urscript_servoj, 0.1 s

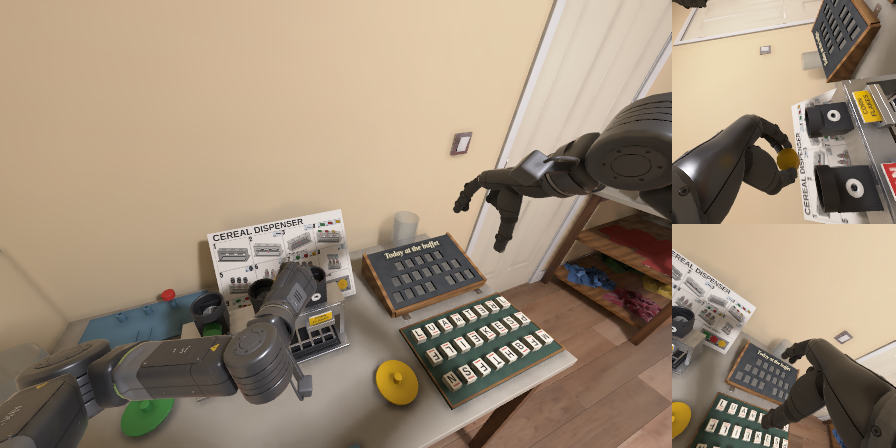R joints 92 53 -59 110 -106 82 -146, 491 -194 439, 17 5 -99, 92 36 17, 89, tips 15 -6 125, 24 98 126, 6 99 126, -10 40 66, -22 39 59. L joints 50 41 -69 138 -16 -96 14, 450 170 285, 68 58 -45, -72 64 -27, 26, tips 15 -25 124, 23 -65 125, 6 -67 125, -10 -42 56, -22 -42 51. Torso joints 344. Base. Head 8 32. Camera 86 11 677, 84 11 -54, 13 -99 0
servoj([1.6046, 0.9186, -1.0240, 1.9242, -1.8459, 1.4323, -2.5524]) # right
rq_move(18) # right
set_thumb([0.015, -0.006, 0.125]) # right
set_index([0.024, 0.098, 0.126]) # right
set_middle([0.006, 0.099, 0.126]) # right
set_ring([-0.010, 0.040, 0.066]) # right
set_little([-0.022, 0.039, 0.059]) # right
servoj([0.8714, 0.7120, -1.2010, 2.4149, -0.2744, -1.6716, 0.2422]) # left
rq_move(185) # left
set_thumb([0.015, -0.025, 0.124]) # left
set_index([0.023, -0.065, 0.125]) # left
set_middle([0.006, -0.067, 0.125]) # left
set_ring([-0.010, -0.042, 0.056]) # left
set_little([-0.022, -0.042, 0.051]) # left
set_torso([0.344])
set_base([0.000, 0.000, 0.0000])
set_head([0.1323, 0.5553])

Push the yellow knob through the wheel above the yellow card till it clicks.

set_index([0.024, 0.099, 0.126]) # right
set_middle([0.006, 0.100, 0.126]) # right
set_ring([-0.010, 0.041, 0.066]) # right
set_little([-0.021, 0.039, 0.059]) # right
servoj([0.8321, 0.6528, -1.3542, 2.3993, -0.4154, -1.6478, 0.1740]) # left
rq_move(224) # left
set_thumb([0.018, -0.055, 0.113]) # left
set_index([0.021, -0.049, 0.120]) # left
set_middle([0.006, -0.052, 0.119]) # left
set_ring([-0.010, -0.042, 0.057]) # left
set_base([0.000, 0.000, 0.0002])
